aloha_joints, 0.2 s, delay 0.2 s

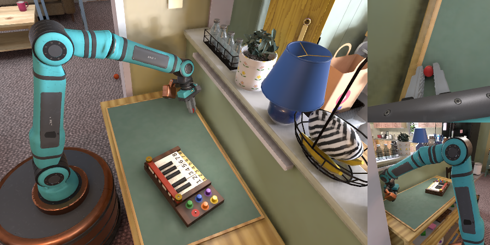R joints -48 11 107 -23 56 -100, 583 464 26, 32 -12 -94, -35 -94 0, 18. Camera 805 -502 863, -19 70 -68, 95 31 5
[-0.830, 0.195, 1.870, -0.396, 0.978, -1.748, 0.16]

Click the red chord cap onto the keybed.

[-0.830, 0.185, 1.855, -0.390, 1.002, -1.760, 0.00]
